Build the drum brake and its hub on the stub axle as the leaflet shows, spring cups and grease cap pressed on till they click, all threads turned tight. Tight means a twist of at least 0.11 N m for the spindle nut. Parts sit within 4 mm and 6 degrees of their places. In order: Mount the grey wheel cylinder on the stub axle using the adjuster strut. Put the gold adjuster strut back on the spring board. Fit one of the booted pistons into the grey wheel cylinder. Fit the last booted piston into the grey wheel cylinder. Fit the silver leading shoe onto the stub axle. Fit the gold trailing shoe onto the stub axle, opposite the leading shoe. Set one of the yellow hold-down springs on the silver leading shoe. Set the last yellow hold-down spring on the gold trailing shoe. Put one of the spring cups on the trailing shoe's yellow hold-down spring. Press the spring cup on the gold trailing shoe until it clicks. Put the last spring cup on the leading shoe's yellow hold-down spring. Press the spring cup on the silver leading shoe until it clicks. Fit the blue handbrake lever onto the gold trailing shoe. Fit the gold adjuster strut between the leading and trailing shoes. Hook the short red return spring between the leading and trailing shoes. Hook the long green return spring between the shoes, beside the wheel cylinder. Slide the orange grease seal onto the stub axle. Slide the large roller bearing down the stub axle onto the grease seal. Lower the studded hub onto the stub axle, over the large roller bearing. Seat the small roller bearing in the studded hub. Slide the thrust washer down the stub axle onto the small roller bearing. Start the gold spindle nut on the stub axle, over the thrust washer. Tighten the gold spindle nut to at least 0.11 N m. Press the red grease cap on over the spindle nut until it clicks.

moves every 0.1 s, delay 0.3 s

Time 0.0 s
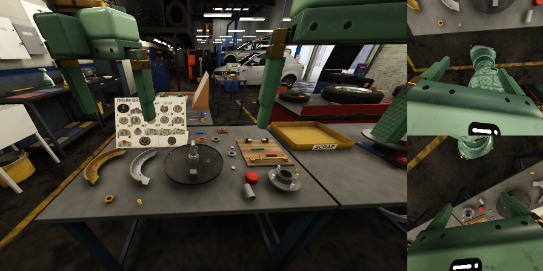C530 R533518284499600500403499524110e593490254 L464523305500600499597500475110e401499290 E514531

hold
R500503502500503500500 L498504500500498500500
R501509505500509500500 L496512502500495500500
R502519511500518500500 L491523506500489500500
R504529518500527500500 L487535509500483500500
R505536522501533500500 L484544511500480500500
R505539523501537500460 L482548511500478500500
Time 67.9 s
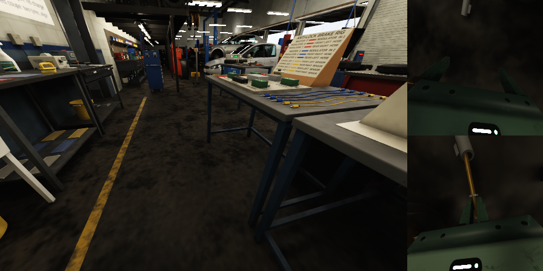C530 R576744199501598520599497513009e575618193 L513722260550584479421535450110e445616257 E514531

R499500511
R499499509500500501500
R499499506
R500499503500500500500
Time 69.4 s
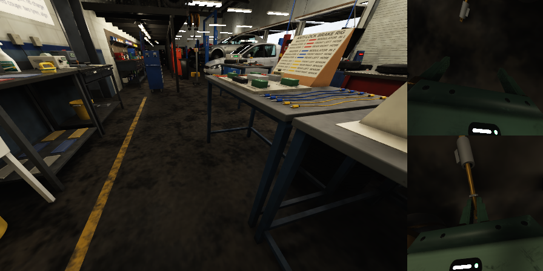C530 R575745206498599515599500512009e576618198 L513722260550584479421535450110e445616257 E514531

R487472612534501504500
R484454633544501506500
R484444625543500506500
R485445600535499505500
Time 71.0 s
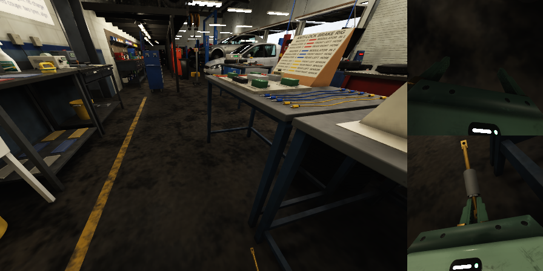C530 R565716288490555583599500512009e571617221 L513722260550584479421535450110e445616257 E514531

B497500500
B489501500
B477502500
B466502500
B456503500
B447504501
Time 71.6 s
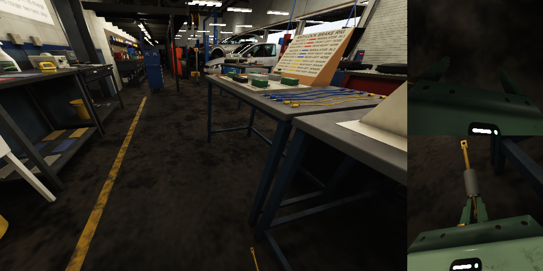C530 R565716287490555583599500512009e571617221 L512722260550584479421535450110e445616256 E514531

B441504501
B437504500
B436505500
B437505501
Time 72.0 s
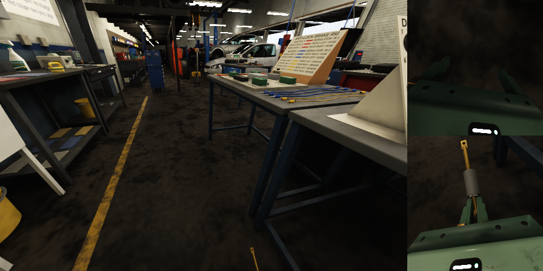C530 R565716288490555583599500512009e571617221 L513722260550584479421535450110e445616256 E514531

B441504501
B449503500
B456503500
B467503500
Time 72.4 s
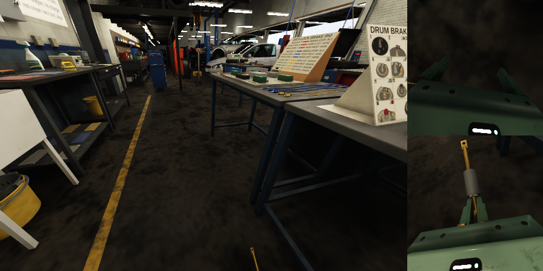C530 R566716288490555583599500512009e571617221 L513722260550584479421535450110e446616257 E514531

B478502500
hold
hold
hold
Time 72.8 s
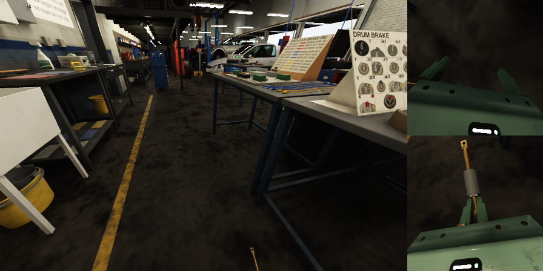C530 R566716288490555583599500512009e571617221 L513722260550584479421535450110e445616257 E514531

hold
hold
hold
hold
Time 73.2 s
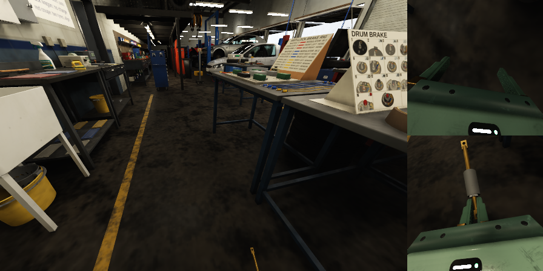C530 R565716288490555583599500512009e571617221 L513722260550584479421535450110e445616257 E514531

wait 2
R499488502501499500500 L488488508503502502500
R497476505501498500500 L475477515506504505500
R497468508502497500500 L467471518507506506500
R496463509503496501500 L463466520508507507500
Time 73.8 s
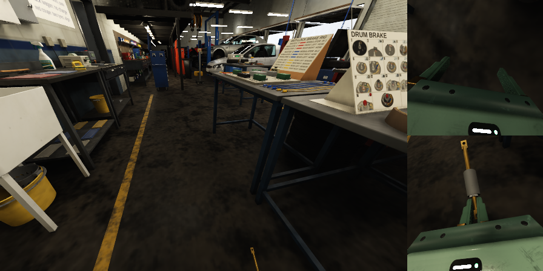C530 R565716288490555583599500512009e571617221 L512721260550584479420535450110e445616257 E514531

R496460510503496501500 L459463523509507507500
R495458510502495501500 L458462524509507507500
R495458510502495500500 L458461525509507508500
R495459511503496500500 L458461525509507508500
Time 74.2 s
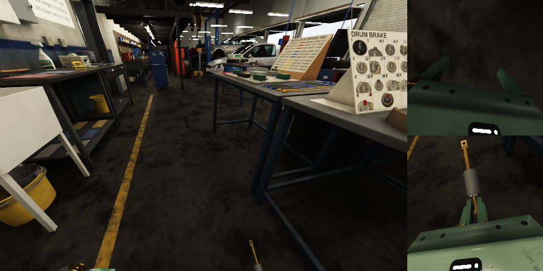C530 R564702292486554583599500517009e590612215 L497708269539591486413532462110e425610269 E514531

R495460511503496501500e522483503 L458462525509508508500
R495459511502496501500 L457461525510508508500
R495460510502496500500 L458462524510507508500
R495459511502495500500 L457461525509507509500e471464506
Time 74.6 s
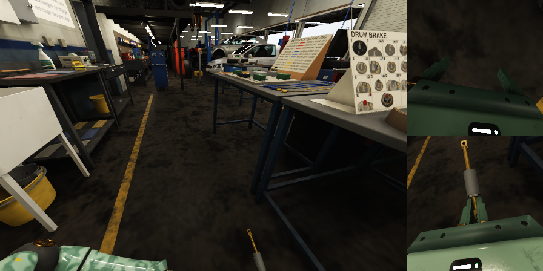C530 R561685296480553582597500524009e602605212 L478691280528596495406526476110e406598276 E514531

R495459511502495501500 L457461525509507509500e472462504
R495460511502496501500 L458460526510508508500
R495463510503496501500 L458460525510508508500
R496471508 L458461525509507509500
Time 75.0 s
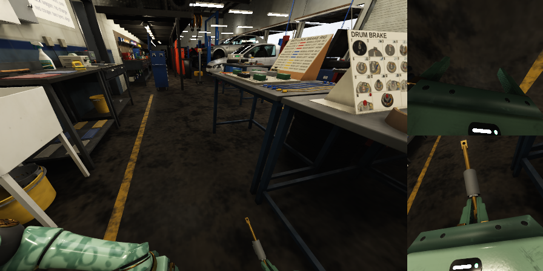C530 R559668301474552582595500530009e612596215 L460674291516598507402516490110e392583280 E514531

R498481505501498500500 L460464523508506508500
R499491502501499500500 L470472517507505506500
L481482511505503504500
L491492505
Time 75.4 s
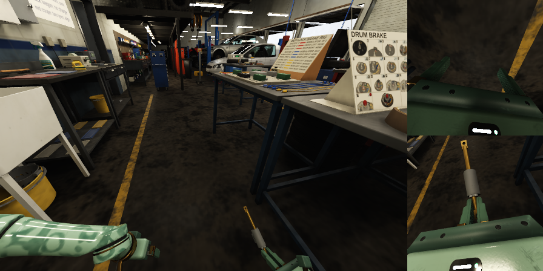C530 R557654304470550581594500535009e617588218 L442658303506598521400505503110e380567277 E514531

hold
hold
L500499500
hold
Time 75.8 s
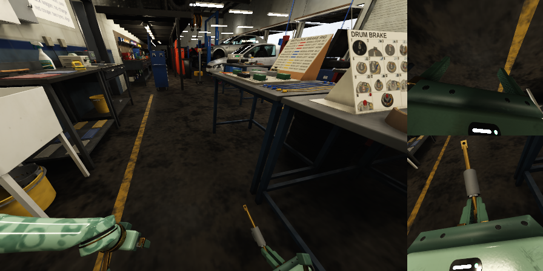C530 R557653305469550581594500535009e618587219 L435651307502597526400500507110e375560272 E514531

hold
R499497499 L500498499
hold
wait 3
R500494500 L500496500
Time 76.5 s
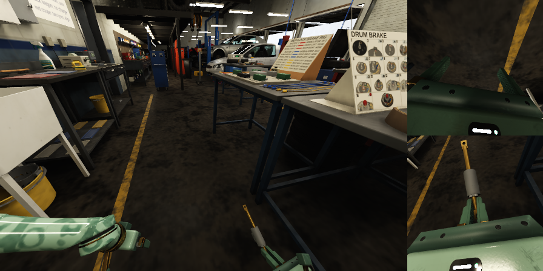C530 R557653305469550581594500535009e618587219 L435651307502597526400500507110e374560272 E514531

R500489500e499493497 L500491500e499495496
R500485500e496489494 L499486500501501500500e499492493
R500481500502500500500e495486493 L499483499e500489491
R499479500e495483493 L500480500e500487491
R499475500e496479494 L500476500e500484491
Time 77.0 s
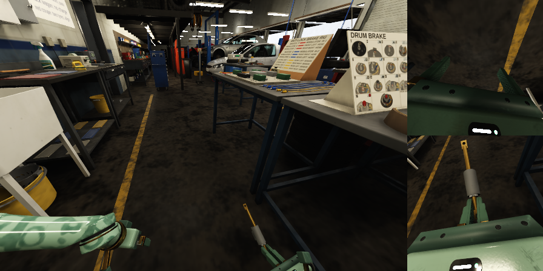C530 R557652306469550581594500535009e619587220 L435650308502597526400500507110e374561272 E514531

R500471499e498476494 L500472499e499482491
R500473499e498478494 L500474499e500483492
R500476500e496480495 L500478500e500484493
R499478500e495481495 L499480500e501484494
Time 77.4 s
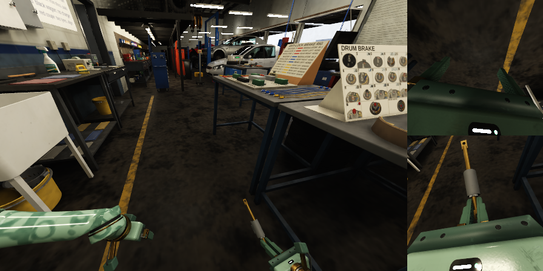C530 R559652312470549581594499535009e618589223 L436650314502596527400500508110e375565274 E514531

R500477500e495480495 L500478500e501483494
R500477499e496479495 L500478499e501483494
R500478499e495480495 L500479499e501483494
R499478499e495480495 L499479499e501483494
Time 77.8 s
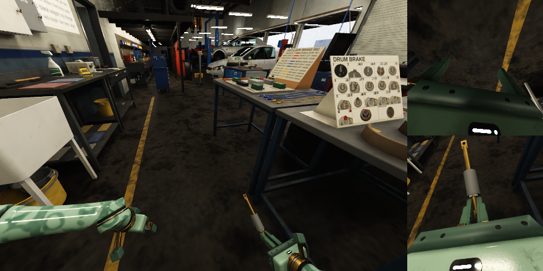C530 R560651317470549581594499535009e618588227 L438650319502596527400500508110e377567276 E514531

R499478500e495480496 L500480500e501483494
R500479500e495480496 L500480500501500500500e502483495
R500478499e496480495 L500479499e501483494
R500478499e496480495 L500479499e501483494
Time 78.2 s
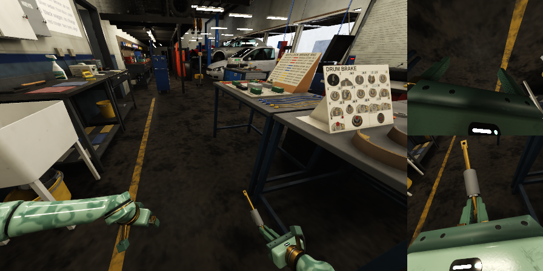C530 R561652323470549581594499535009e618589231 L439650325502596527400500508110e379569279 E514531

R500479499e495481496 L500480500e502484495
R500480500e495482495 L500481499e502484495
R500478500e495480496 L499479499e502483495
R499479499e495480496 L499480499e502483495
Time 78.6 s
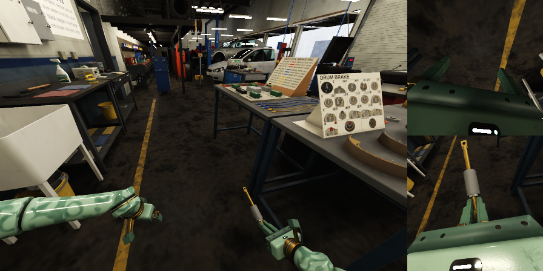C530 R563652328469549581594500535009e617589235 L441651330502596527400500508110e381571282 E514531

R499478499e495480496 L500480499e503483495
R500479499e495480495 L500480500e503483495
R500478499e495480496 L500479499499500500500e502483495
R500478499e495480496 L500479499e502483495
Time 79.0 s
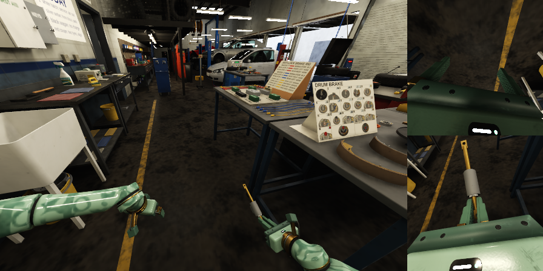C530 R564653332469549581594500535009e616589238 L442652334502596527400500508110e383572284 E514531

R499479499e495481496 L500480499e502483495
R500480500e495481496 L499481500e502483495
R500480499e495481496 L500480499e502484495
R500479499e495481496 L500480499e503484495
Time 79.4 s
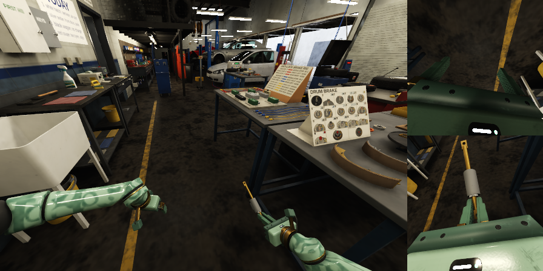C530 R565654337469549581594500535009e615589242 L443652339502596526400500508110e385574287 E514531

R499480499e494482496 L500482499e503484495
R500484499500500500500e492485495 L500485499e504485495
R500488500e493490495 L500489499e504490496
R500493499e496495497 L499493500e502495497
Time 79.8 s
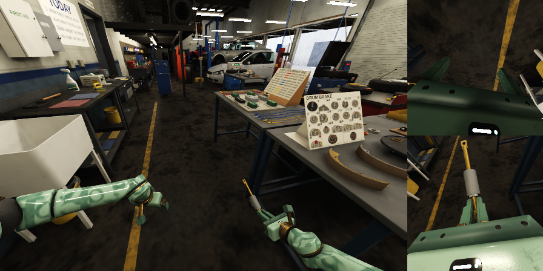C530 R566655341469549581594500535009e614589245 L444653343502596526400500508110e387576289 E514531

R500497499e499499498 L500498499499500500500e501500499
Re500501499 L500499500
hold
hold
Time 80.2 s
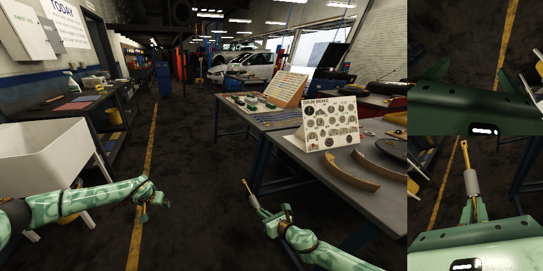C530 R567658344469550581594500535009e612590247 L445656346502597526400500508110e389578289 E514531

hold
hold
R493487496501494501500 L495480502500507501500
R485476493501487501500 L489462505499515501500
R483472492501485501500 L486456506498517501500
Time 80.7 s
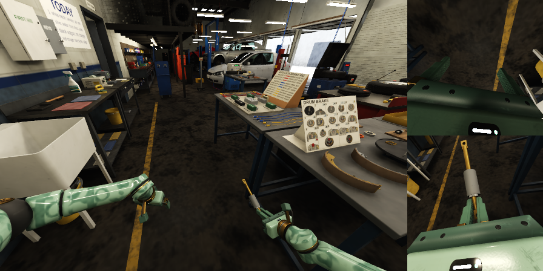C530 R567657344470550581594500535009e612590247 L445656346502597525400500508110e389578289 E514531

R483473493501485501500 L487457506498517501500
R483473493501484501500 L487457507497518501500
R483473492501485501500 L487458506497518501500
R483473491501485501500 L486457506498518501500
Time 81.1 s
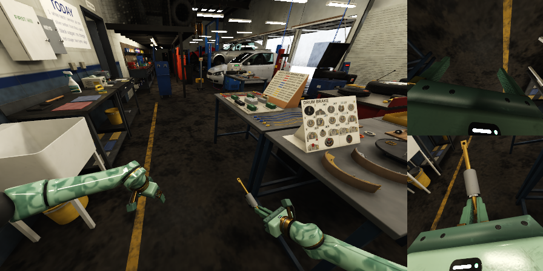C530 R561649341455550574586500551009e615584248 L440641348506597523404499528110e385570289 E514531

R483473491501484501500 L487457505498517501500
R484473492501485501500e504482508 L488458502498517501500
R484473492501485501500e503482509 L488459498498517501500
R484473491501485501500e501485507 L488461494497517502500
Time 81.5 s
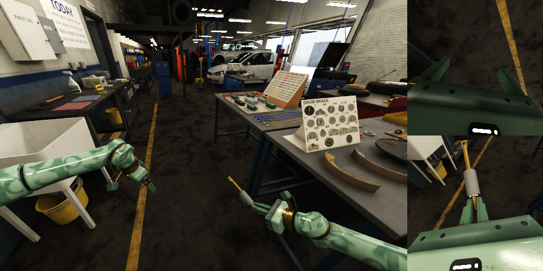C530 R554638338439549562571500570009e619576250 L434622351510598518416499553110e380561288 E514531

R484473490501485502500e500487507 L488462490497517504500
R484472491501485502500e499488508 L489464485498517504500
R485472492501485501500e498488508 L490465481498517504500
R487469494500488500500e499484508 L490466479498517505500
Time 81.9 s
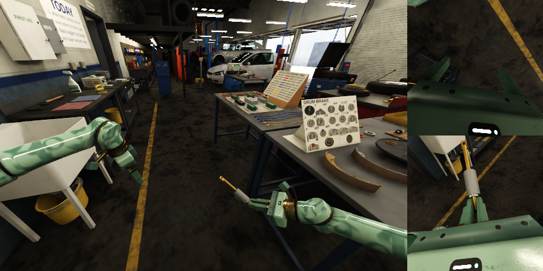C530 R547627334426548547554500584009e620568253 L429604350512599512432499574110e378553286 E514531

R489465495500490500500 L490466478498517505500
R492462497500493500500 L490466478497517504500
R494459499500497500500 L490466479497517504500
R496457500500498499500 L489466479497517505500
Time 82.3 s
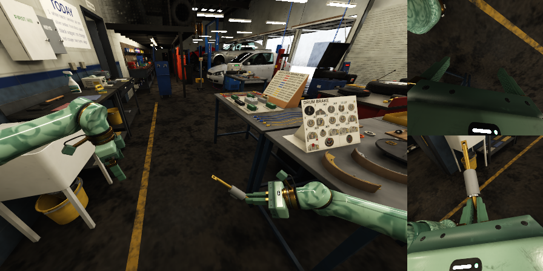C530 R541615331418548531536500593009e620561257 L424589342508599507454497589110e375547283 E514531

R496455500500498499500 L490467479497516505500
R496456500499498499500 L493475484498513504500
R497457500500498499500e498471501 L495484489499508502500
R496456501500498499500 L497492495499504501500
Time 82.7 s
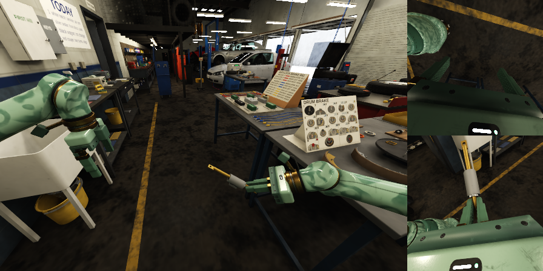C530 R538597331418550526530499595009e620550258 L420573333503600502479498598110e373543280 E514531

R496457500500498499500 L499498498
R496457501499498499500
R497458501
R497467500500499500500
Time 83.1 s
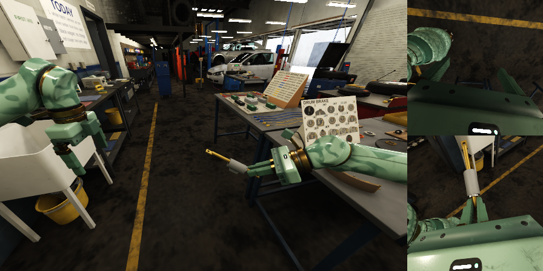C530 R537579331418553523527499596009e620537259 L418568330500600501490499599110e373540279 E514531

R498477500
R499488500
hold
hold
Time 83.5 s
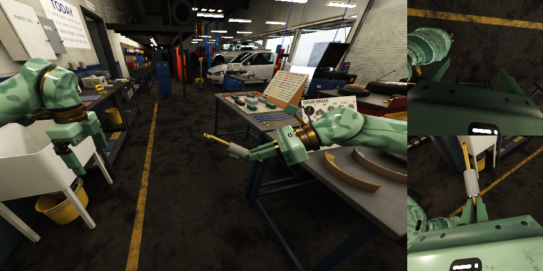C530 R535563331419555521525500597009e618528259 L418568329500600500490500599110e373540279 E514531

hold
hold
L500499498
hold
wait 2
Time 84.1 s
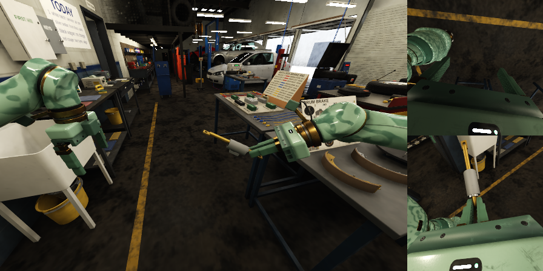C530 R535562331419554521525500597009e618527259 L418568329500600500490500599110e373540279 E514531

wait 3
B499498501
B499494503
R501498498 B498488506
R502499498500500501500 L501499499 B497480509
B497473513
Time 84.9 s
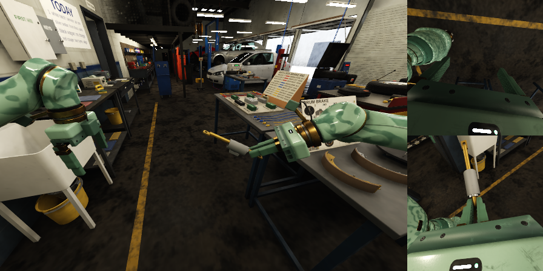C530 R535562331419554521525500597009e618527259 L418568329500600500490500599110e373540278 E514531

B497467516
B496462518
R500498500 B495457520
B495453522
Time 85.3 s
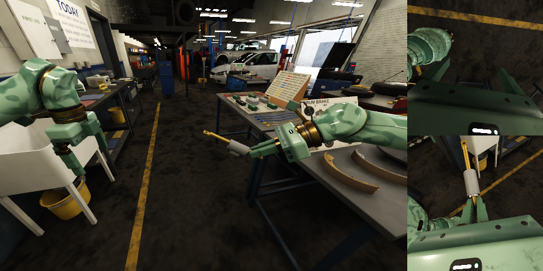C530 R536562331419555521525500597009e618527259 L418568329500600500490500599110e373540279 E514531

B494449525
B494444527
B494443527
B494441528
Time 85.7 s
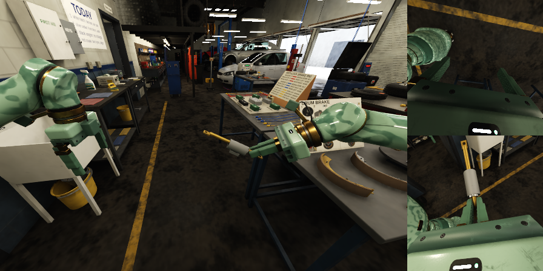C530 R535562331419554521525500597009e618527259 L418568329500600500490500599110e373540279 E514531

B494440528
B494441528
B494441528
B494443527
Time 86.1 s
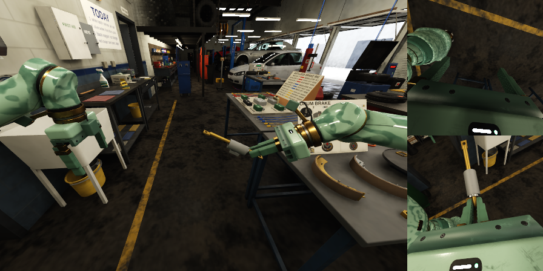C530 R536562331419554521525500597009e618527259 L418568329500600500490500599110e373540279 E514531

B494445526
B494448525
B494452522
B495457520
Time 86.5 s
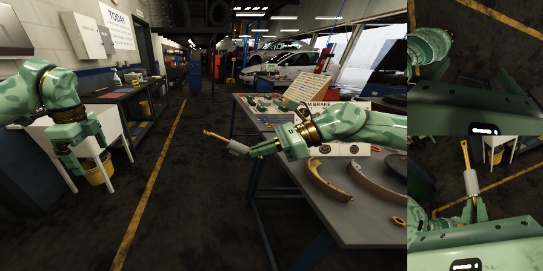C530 R535562331419554521525500597009e617527259 L418568329500600500490500599110e373540279 E514531

B496462518
B497468516
B497475512
B497480509
